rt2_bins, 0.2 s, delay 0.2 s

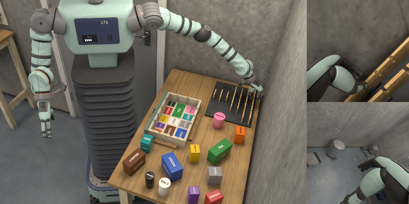R 426 -192 265, 0 0 -100, 100 0 0, 81, tips 13 -10 103, 18 89 104, 3 90 105. L 102 812 65, 0 0 -100, -44 -90 0, 14, tips 13 -26 104, 18 -52 105, 4 -53 106. Base. Camera 1251 150 1136, -73 6 -68, 8 100 1

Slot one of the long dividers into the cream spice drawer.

0 128 128 128 128 128 128 0 128 128 128 128 128 128 128 128 128 128 128 122 128 128 128 210 128 128 128 128 128 128 128 128 128 128 128 128
